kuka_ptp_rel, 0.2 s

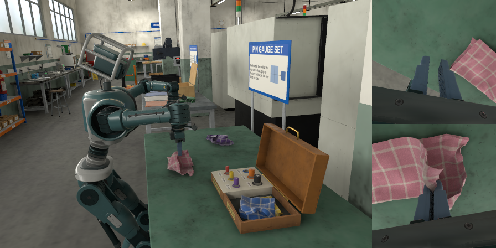R joints 98 26 -104 116 -88 78 -91, 360 -56 104, 0 -1 -100, 1 -100 1, 3. L joints 107 61 -97 123 -79 92 -99, 373 239 197, 1 1 -100, 35 -94 0, 16. Torso joints 368. Base. Camera 208 -1462 634, 13 96 -26, 99 -15 -5

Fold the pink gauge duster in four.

R: PTP_REL {A1 -0.10, A2 0.70, A3 -2.41, A4 0.45, A5 -1.34, A6 -0.95, A7 -0.71}
R: GRIP(5.4)
